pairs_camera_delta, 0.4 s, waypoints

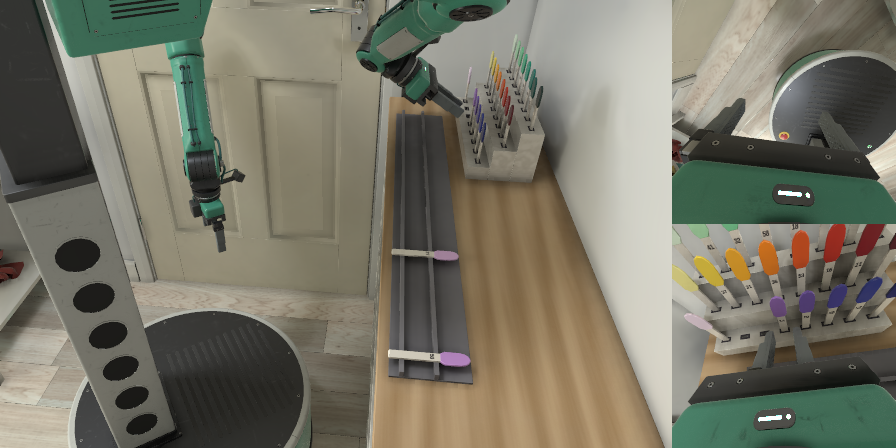R 255 -248 1134, 82 50 29, -10 62 -78, 27. L -318 26 1393, -1 79 62, 47 55 -69, 110. Camera 1412, 1 -78 -62

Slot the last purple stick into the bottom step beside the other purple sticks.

R: position x=-50 y=+30 z=-57 rotation rx=+1.2 ry=-7.6 rz=+9.4 | L: position x=+0 y=+0 z=+0
